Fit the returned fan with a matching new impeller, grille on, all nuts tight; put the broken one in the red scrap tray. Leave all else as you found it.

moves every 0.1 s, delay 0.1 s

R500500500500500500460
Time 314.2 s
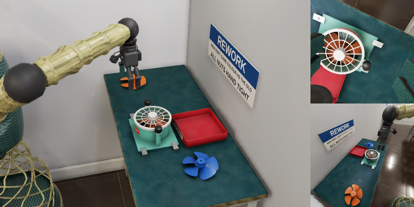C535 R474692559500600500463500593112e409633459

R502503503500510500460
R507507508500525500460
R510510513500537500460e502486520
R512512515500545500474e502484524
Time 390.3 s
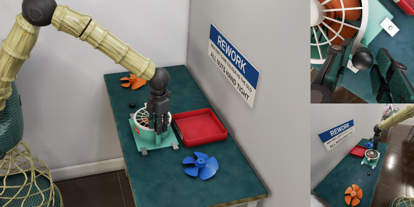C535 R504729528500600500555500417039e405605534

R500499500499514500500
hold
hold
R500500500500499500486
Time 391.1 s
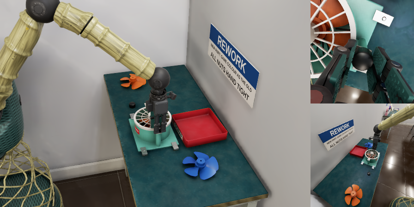C535 R504729529500600500532500405029e405605541

R499500500500500500495
hold
hold
R499500500500487500500
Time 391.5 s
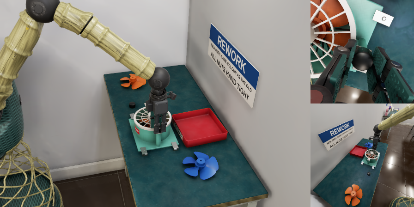C535 R504729529500600500532500405028e405605541

R499500500500472500500e500497473
R499499500501458500500
R499499499501448501500
R499499500500443501500e501501449
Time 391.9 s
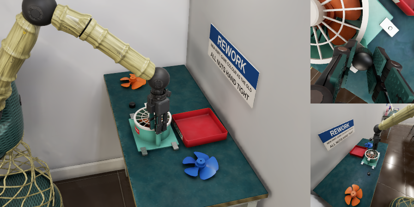C535 R504729529500600499571499429028e405604532

R499499500501443501500
R499499500501443501500
R499499499501444501500e503510449
R499499499501443501500
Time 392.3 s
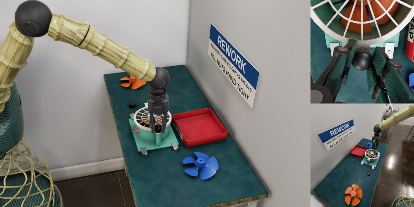C535 R504729529501600499600499506028e405606512

R499498499500443501500e505516450
R499498499500443501500
R499498499500443502500
R499498499500444502500e507523459
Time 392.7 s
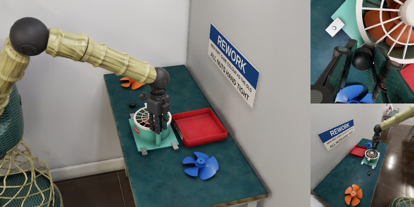C535 R504729529501600500562499578028e406612491

R499498499500444502500
R499498499500443501500e507526463
R499498499499444501500
R498498498499444501500e506526469
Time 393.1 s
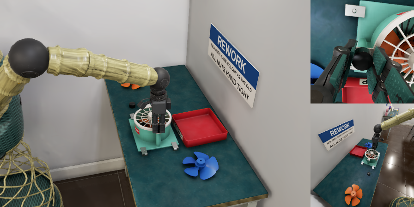C535 R504729529501600500484500599028e409621475

R498498498500443501500
R499499498500444501500e506525475
R499500498499444501500
R498500498499444500500e505524480
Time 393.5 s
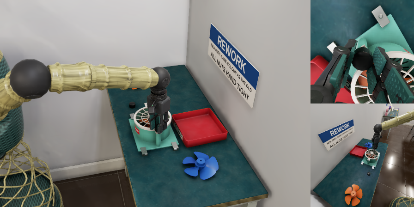C535 R504728529500600501416500554028e411632463

R498500498500444500500
R499500498500445501500
R499500498499445501500e506520487
R499500498499446500500
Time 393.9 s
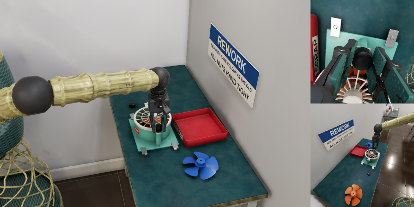C535 R504728529500600501403500475028e413641455

R499500498500446500500
R499500498499446501500e504517490
R499500498499447501500
R499500498499453501500
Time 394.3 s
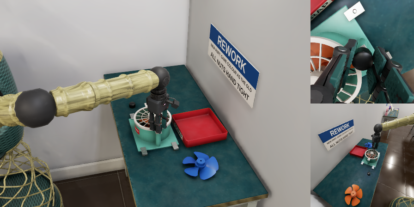C535 R504727529500600500451500413028e415649451

R499500498499461500500
R499500498499475500500e501508496
hold
hold
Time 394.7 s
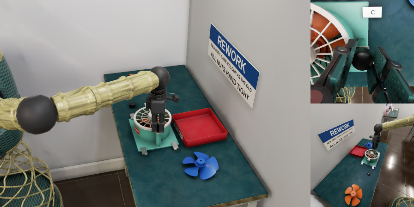C535 R504727529500600501497501400028e416653448

hold
R499491497
R499482494499502500500
R498483484499512500500
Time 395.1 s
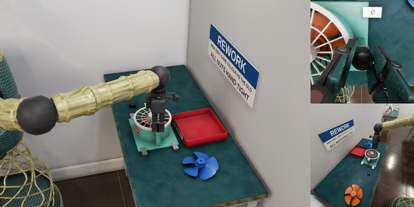C535 R504725528500600500497500400028e416653448

R497493475500525500500
R497507465500538500500e485507480
R497519458500548501500e485511478
R497528459499552501500e486511480
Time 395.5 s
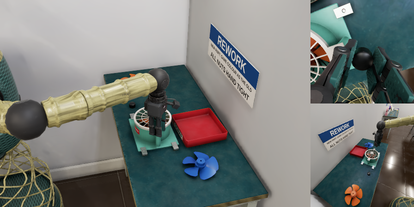C535 R503724516500600500456501410028e410653442

R497532462499554500500e487511481
R497536467499553499500e490511484
R497539471499550500500e493511488
R498537482499533500500e498510493
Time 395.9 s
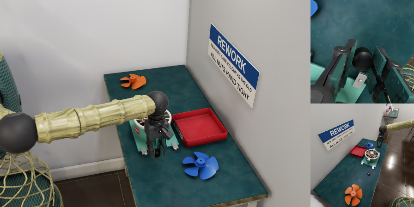C535 R502739500500600500405500468028e405659434

R499531492499514500500
R499520498
R499511500
hold
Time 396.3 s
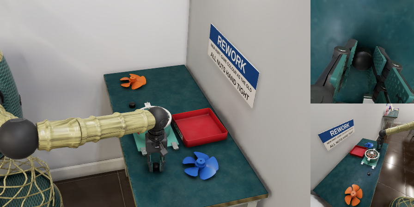C535 R502751496499600500401499489028e405662433

hold
R500501500500500500522
hold
hold
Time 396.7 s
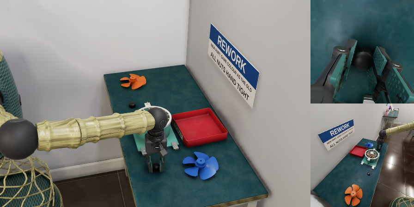C535 R502752496500600500401500489036e405662432

hold
R499497501
R499489501
R500479502500501500500
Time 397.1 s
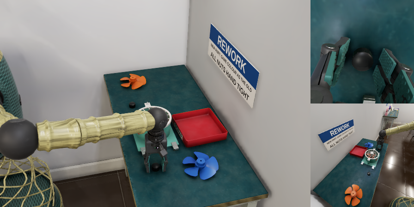C535 R502751496500600500401500489051e405662432

R500468506500504500500e496490502
R499460512500510500506
R498458521500520500500
R497460531500528500500
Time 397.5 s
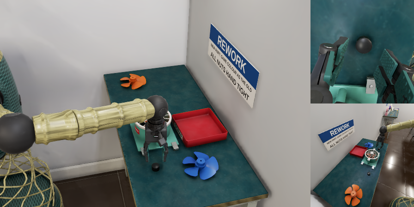C535 R502737500500600500400500500057e404658433

R497466540500532500500e506467528
R497473545500534500500e508468532
R496483548500534500500e510468536
R496491550500534500500e511470539
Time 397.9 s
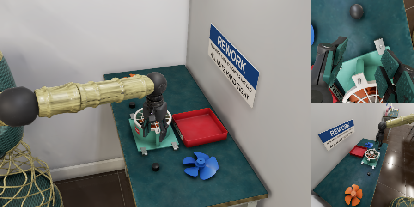C535 R501724516500600500411500546056e406644445

R496496552500534500500e512472541
R496497552500533500500e511474543
R496497551500533500500e509475545
R496498548501531500500e508478544
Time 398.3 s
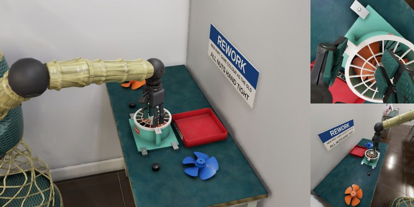C535 R499722538500600499444500583056e410631463

R497498539501525499500e505483535
R498499527501517499500
R499500513501509500500
hold
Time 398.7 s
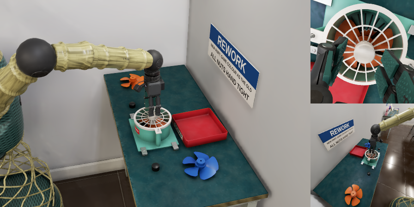C535 R498722553500600500474500597056e413623479

hold
hold
R500504501
R500509502
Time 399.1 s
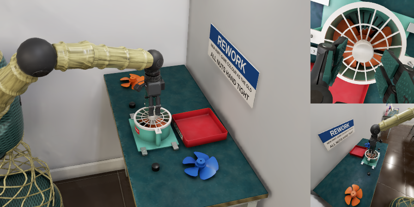C535 R498722553500600500475500597056e413623479

R500514502
R500515501500500500494
R500512501
R500509500
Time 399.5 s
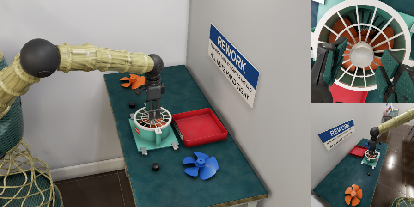C535 R498728554500600500475499597052e415624480

R500506500
hold
hold
R499499500500500500484
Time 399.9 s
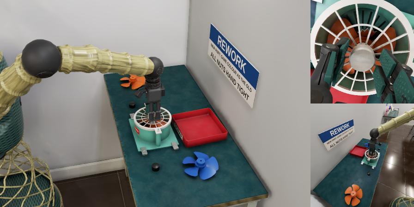C535 R498730554500600500475500597051e416625481

hold
hold
R500500501
R500498501
R500490501499500500496e498498498
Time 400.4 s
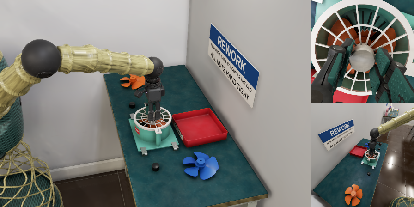C535 R498730554500600500475499597037e416625481

R500480501
R502469505
R506464512500501500500
R513471525500504500500
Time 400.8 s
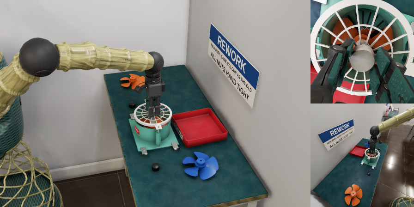C535 R499723554500600500475500597037e414623481

R519484535500508500500e513498534
R524495542500510500500e519503541
R525500544500510499500e520505545
R525501545500511499500e519507547
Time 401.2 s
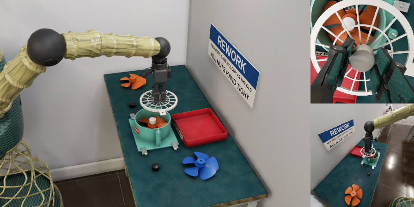C535 R506715568499600500485500599037e419621495

R525501546501511499500
R526501545501511499500
R526502544500510499500
R524506543500510499500
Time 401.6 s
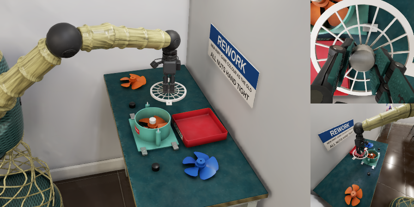C535 R518715587499600500501500600037e427625515

R523511542500511499500e517522542
R521521538500511499500
R520530534500510499500
R517536528501509499500
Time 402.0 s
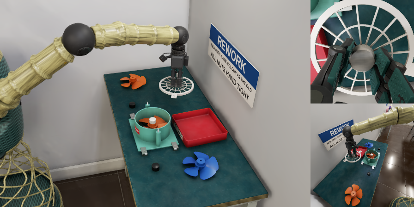C535 R528720604499600500517501599037e434635535

R512537521501507499500
R507537511
R503537504500501499500
R501535500e508515500
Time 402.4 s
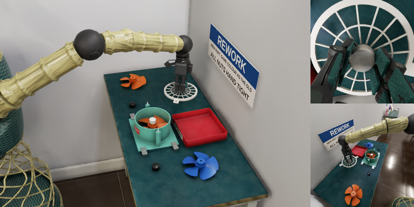C535 R533736614500600500526500596037e440646546

R500529499
R499520499
R499510500
R499503500
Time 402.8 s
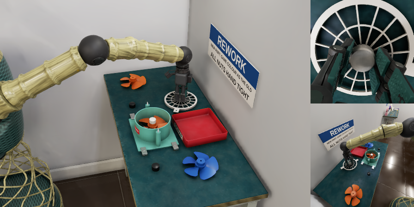C535 R534749614500600500527500596037e443651547

hold
hold
hold
hold
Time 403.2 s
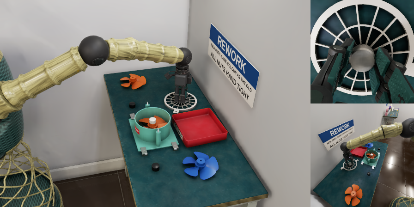C535 R533750614500600500527500596037e443651546

R500501500
R500502500
R500499500500500500500
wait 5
R499500500500500500519
R499500500499500500500
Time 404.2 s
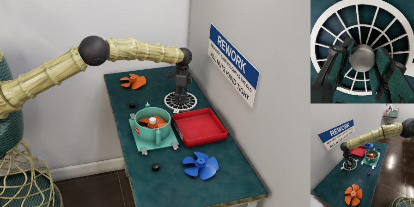C535 R534750614500600500527500596037e443651546

hold
hold
R500499500
R500492500
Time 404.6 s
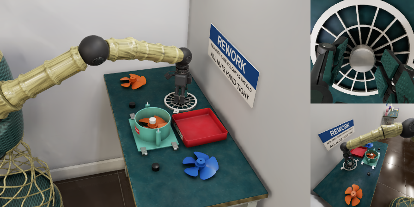C535 R533750614500600500527500596056e443651547

R500482500
R497474495500505500500
R492470488500512500494
R485473476500526500500
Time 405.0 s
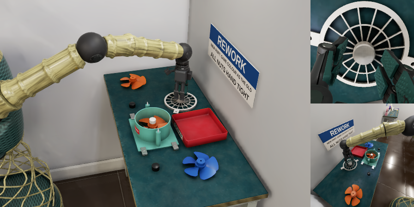C535 R533742612500600500532500595056e441648546

R480479466500539500500e478462480
R477483459499546500500e475460480
R475484458499547500500
R475486458500548500500
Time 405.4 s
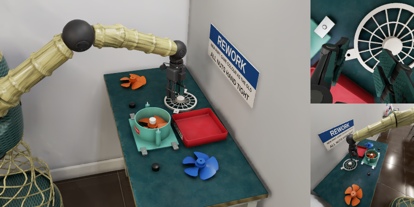C535 R524733598500600500578500562050e432632539

R474487457500549500500
R474490456500549500500e469468496
R475493457499548501500e470472498
R475497457499547501500e471475503
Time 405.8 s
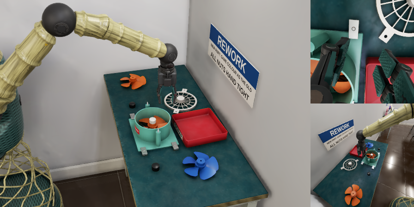C535 R513729579500600500600500495050e418616535

R475499457499547500500e471476508
R475499457499547500500e472479510
R477498460499544500500
R483501471499532500500e482490517
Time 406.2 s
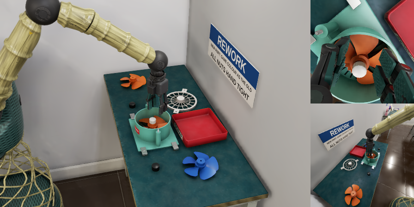C535 R502728560500600500573500432050e406606537

R489503482499520500500e489495522
R494503492500509501500e495499518
Re499501509
R500501500499500500500
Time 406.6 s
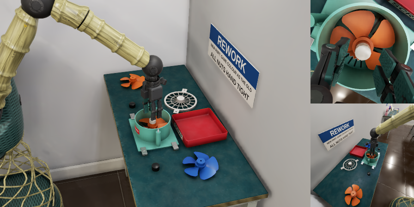C535 R498729553500600500552500415050e400603544

hold
R500500501
R500503500
R500509499
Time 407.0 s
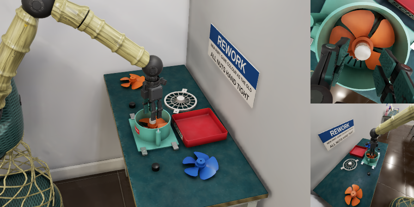C535 R498729553500600499552499415050e400603545

R500513499
R500515500500500500490
R500513500
R500511500e507504496
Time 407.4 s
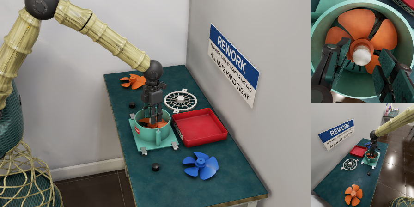C535 R498735553500600499553499415041e403605546

R500507500e505502495
R500503500e502501498
Re500501500
R499500500500500500482
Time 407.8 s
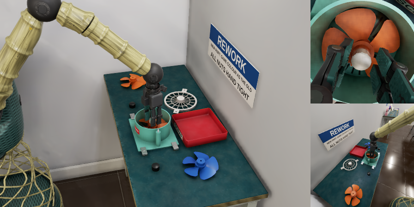C535 R498738553500600499553499415040e405606545

hold
R500499500
hold
R501499500500499500500
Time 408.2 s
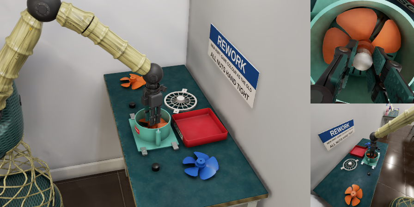C535 R498738553500600499553500415026e405606545

R501499500500489500500
R501499499500475500494
R501499499501461500500
R501499499501450500500e507501455
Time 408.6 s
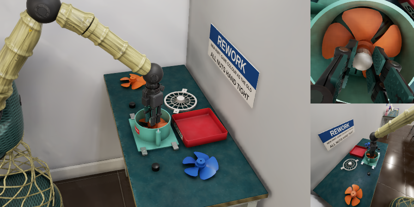C535 R498738553500600499571500430026e405606541

R501499499501444500500
R501499499501443500500e510506448
R501499499501444501500
R501499499501444501500e511513449
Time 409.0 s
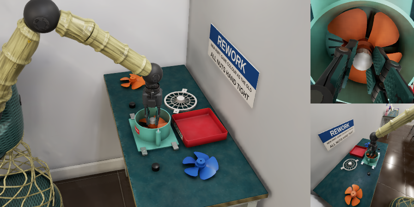C535 R498738553500600499600500504026e408607523

R501499499501443501500
R501499499501443501500e511520451
R501499499500443501500
R501499498500443501500e512523457
